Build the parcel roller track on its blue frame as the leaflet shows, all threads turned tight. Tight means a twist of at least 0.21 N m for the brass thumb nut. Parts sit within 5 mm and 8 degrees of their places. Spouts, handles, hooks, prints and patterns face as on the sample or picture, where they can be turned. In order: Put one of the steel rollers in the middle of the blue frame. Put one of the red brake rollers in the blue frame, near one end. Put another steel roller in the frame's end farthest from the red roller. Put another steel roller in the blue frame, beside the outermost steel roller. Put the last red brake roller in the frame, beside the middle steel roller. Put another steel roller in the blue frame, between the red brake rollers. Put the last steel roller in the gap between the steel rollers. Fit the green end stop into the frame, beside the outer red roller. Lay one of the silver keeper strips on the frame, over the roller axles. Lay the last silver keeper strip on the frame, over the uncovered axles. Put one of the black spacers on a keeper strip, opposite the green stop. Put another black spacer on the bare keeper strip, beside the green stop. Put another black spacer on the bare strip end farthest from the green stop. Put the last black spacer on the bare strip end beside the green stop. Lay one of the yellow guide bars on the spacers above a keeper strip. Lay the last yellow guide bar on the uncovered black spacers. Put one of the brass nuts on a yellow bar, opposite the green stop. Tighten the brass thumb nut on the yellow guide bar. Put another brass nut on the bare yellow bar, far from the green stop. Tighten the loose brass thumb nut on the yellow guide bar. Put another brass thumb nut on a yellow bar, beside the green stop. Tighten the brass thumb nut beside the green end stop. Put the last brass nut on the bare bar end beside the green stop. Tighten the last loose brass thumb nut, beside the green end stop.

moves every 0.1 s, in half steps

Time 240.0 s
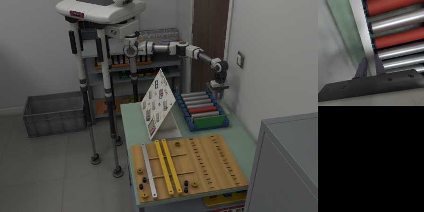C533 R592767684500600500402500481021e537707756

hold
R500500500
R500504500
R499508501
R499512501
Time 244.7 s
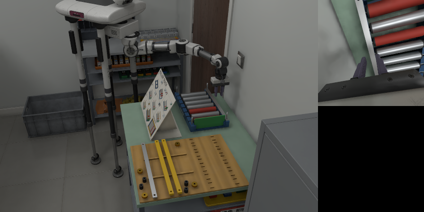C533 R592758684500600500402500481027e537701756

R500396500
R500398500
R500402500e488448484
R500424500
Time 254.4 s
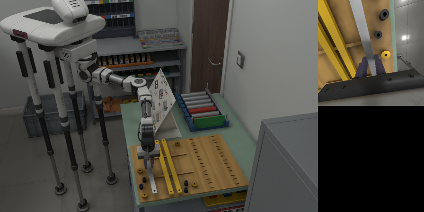C533 R481779542500600500402500482021e468713632

R505392511
R508392520
R514390529
R515394538e512446536
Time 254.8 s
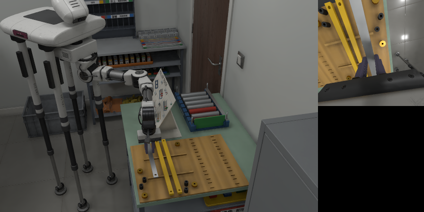C533 R483759546500600500402500482021e470702636

R519400548e513446543
R524406557e513448551
R530416569e514458558
R534422576e513460565
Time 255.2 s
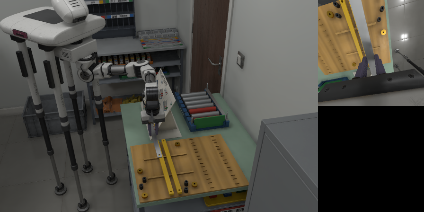C533 R489738560500600500402500482021e473692647

R535434583e513466571
R538442588e510468577
R539450593
R540458597
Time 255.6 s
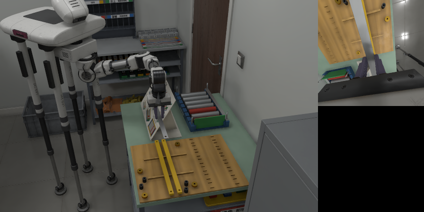C533 R497726578500600500402500482021e476685663

R540466600
R543472603e500488583
R543478603e496488582
R543482603e493492579
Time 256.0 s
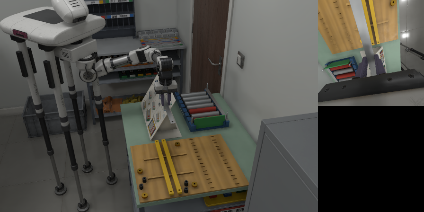C533 R505721596500600500402500482021e476683680

R545488604e491500578
R545490604e489502575
R545496604e486504572
R545498604e483506569
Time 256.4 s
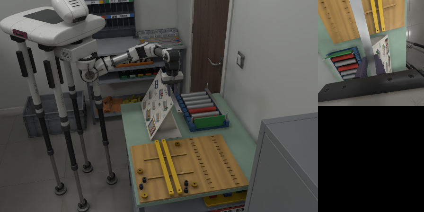C533 R515719621500600500402500482021e474684696

R545504604e480504566
R543510603e473488565
R543516603e473488559
R543522603e476504556
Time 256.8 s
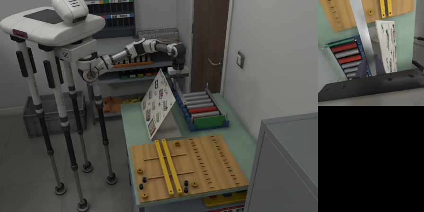C533 R524722642500600500402500482021e469683710

R542534598e481520552
R541546594e483526546
R538558588e486532541
R535568580501498499500e488538537
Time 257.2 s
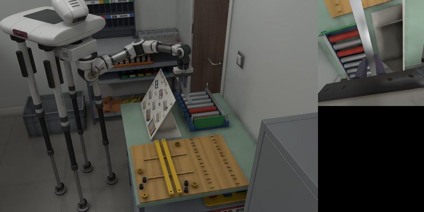C533 R533732661499600500402499482021e465688719

R528582567e491542531
R523590553e494548525
R516598540e495550521
R511598526e497548514
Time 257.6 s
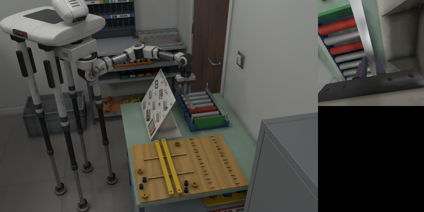C533 R537751672500600501402500482021e464698725

R507580516500500500500e496536510
R501556507
R500524503
R500508500
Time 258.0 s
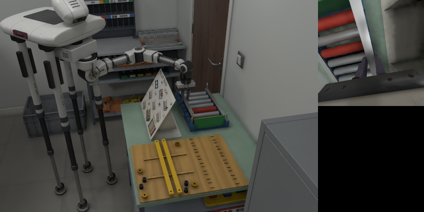C533 R538762673500600500402500482021e464704726

hold
hold
hold
Re499470499
R499498499e497438494
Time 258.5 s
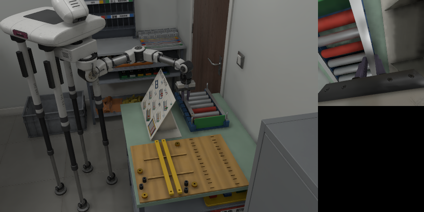C533 R538762673500600500402500482021e464702726

Re497424489
Re498428483
R500500500e498430477
R500500500e498432472
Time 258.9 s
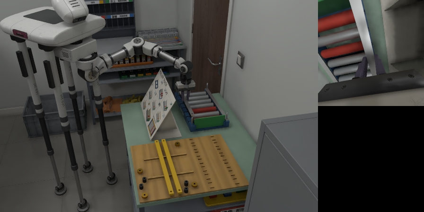C533 R538762673500600500402500481021e463687723

Re498436469
Re498448472
hold
hold
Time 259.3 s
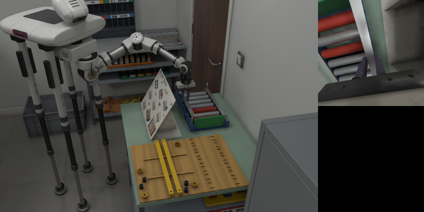C533 R538762673500600500402500482021e463677718

hold
R499502501
R499506501e503512506
R500512503e503520509
R500516503e505524509
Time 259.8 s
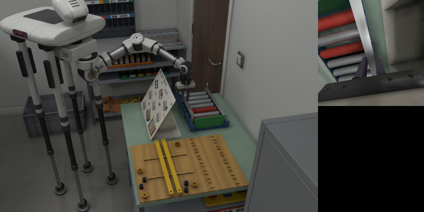C533 R537762673500600501402500482021e463679719

R500518500
R501514499
R500512500
R500508500
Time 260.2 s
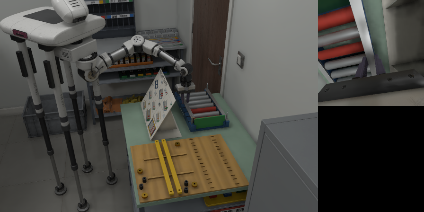C533 R538766673500600500402500482021e463682720

hold
hold
hold
R500502500
R500504500
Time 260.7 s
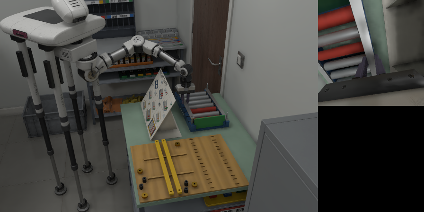C533 R538767673500600500402500482021e464683720

R500508500
R500512500
R500512500
hold
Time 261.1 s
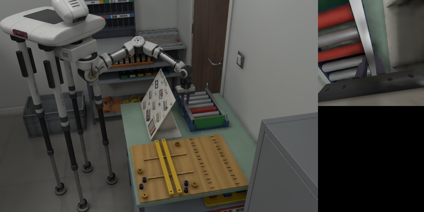C533 R538770673500600501402500482021e464684720

R499502499
R500500497
R501500499
R503500503
R500500503
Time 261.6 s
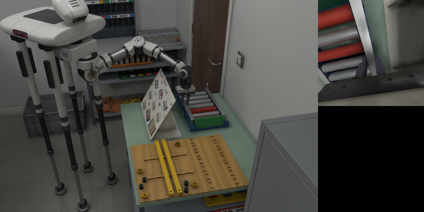C533 R538770673500600501402500481021e464684720

R497500506
R496500501
R494500497
R497502497
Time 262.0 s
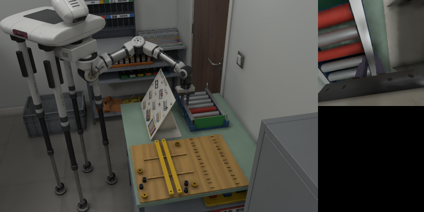C533 R537770674500600500402500481021e464684720

R499504499
R500506497
R501506499
R500504500
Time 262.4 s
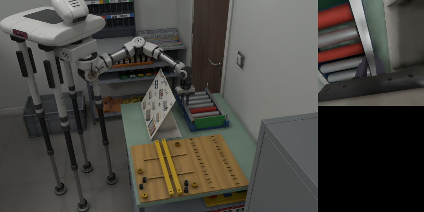C533 R537771673500600500402500481021e464685720

hold
hold
hold
R500508500
R500518500e506506494
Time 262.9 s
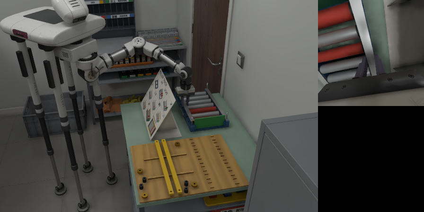C533 R537772673500600500402500481021e464686720

R503530500e507512493
R503534500e509518495
R500528500e506514497
R499518501
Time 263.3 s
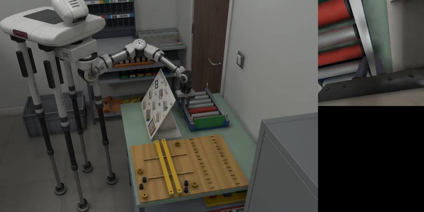C533 R538778673500600501402500482021e466689719

hold
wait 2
R500500500500500500510
R500500500500500500506
hold
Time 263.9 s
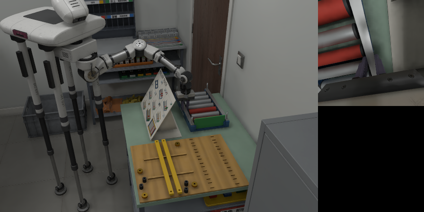C533 R538779674500600501402500482021e466689719

hold
hold
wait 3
R500486497
R502470490500502500504
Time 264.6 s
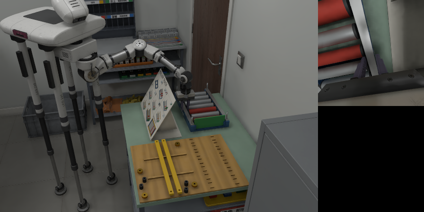C533 R538779673500600501402500482027e466689719

R506450469500504500500
R511440445500506500500
R516444418500510500500e522480445
R519458401501512501500e530488427
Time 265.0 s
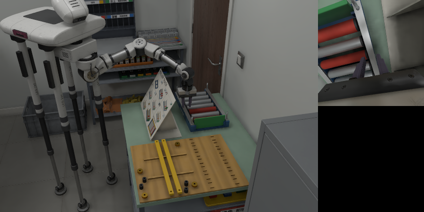C533 R540768663500600500401500486031e468685713

R521470392500512500500e533500421
R519480387500510500500e531510417
R518486389500510500500e529512411
R515490386500512500500
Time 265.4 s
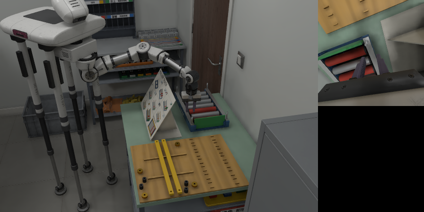C533 R544762640500600501400500494031e474686696

R509492386500512500500
R504494386499510499500
R492494388499510499500e509508411
R480498389500512500500
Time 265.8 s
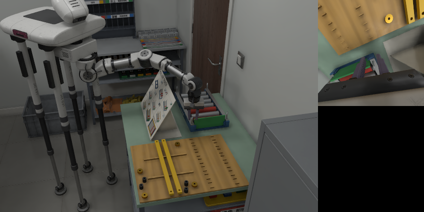C533 R545761619500600500400500501031e478690677

R467498390501512499500
R457500394501510499500
R447498401499510499500e494496448
R437500405499512499500e491490456
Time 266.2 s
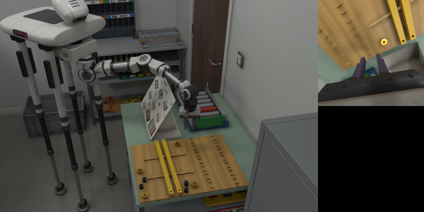C533 R535761595500600501400500510031e477691663

R430502409500512500500e490492457
R427502409500510500500e490496455
R427504412499510501500e488498453
R425506414499512501500e485498453
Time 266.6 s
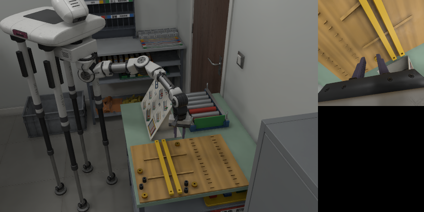C533 R521761576500600501402500518031e475689653

R422508416500512500500e486502447
R421510415500512500500e483504444
R423512414500510500500e479508440
R424514415500510500500e474510436
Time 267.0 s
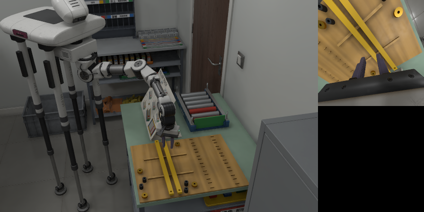C533 R504763558500600501403500526031e471690642

R424516415500510500500e472518436
R424520415500512500500e467522434
R425526416500512500500e462524428
R428534419500512500500e458528433
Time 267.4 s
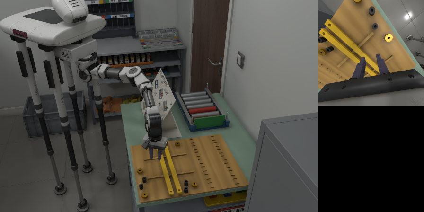C533 R489767541500600501406500533031e464694627

R434548428497510500500e462536434
R443558438497510500500e463542441
R461556457500508500500e467540460
R478544474500506500500e477528470
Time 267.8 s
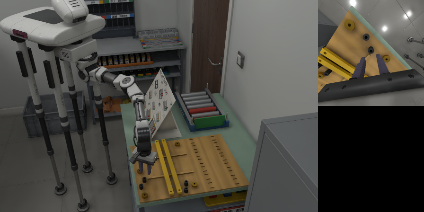C533 R477778528500600501408500540031e456702615

R493524490e490514490
R497508497
hold
hold
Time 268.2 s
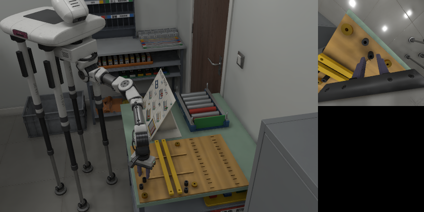C533 R475781527500600500409500541031e455704613

R500506500
R500516500
R500528500
R500534500
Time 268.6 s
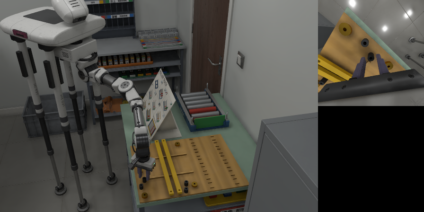C533 R476785527500600500409500541031e455706613

R500530500
R500518500
hold
R500502500
R500500500500500500479
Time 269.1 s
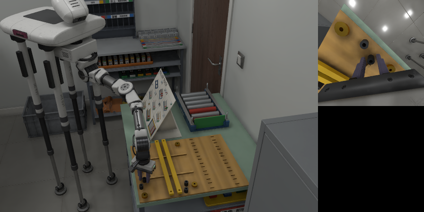C533 R476788527500600500409500541031e454709613

hold
R500500500
hold
hold
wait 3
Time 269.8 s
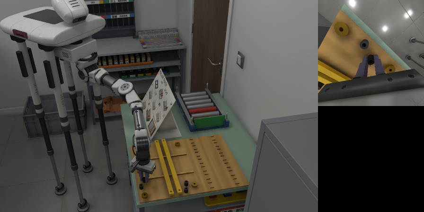C533 R476788527500600500409500541019e454709613

R500486500
R500468500
R501438501
R501414504e508448511
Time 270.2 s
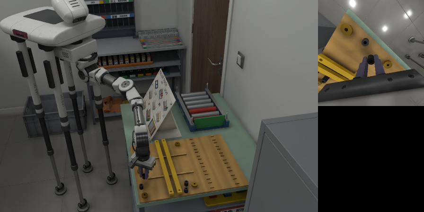C533 R476780527501600500409500541019e455706614

R503396511e510432519
R501388516
R505388523
R505388528
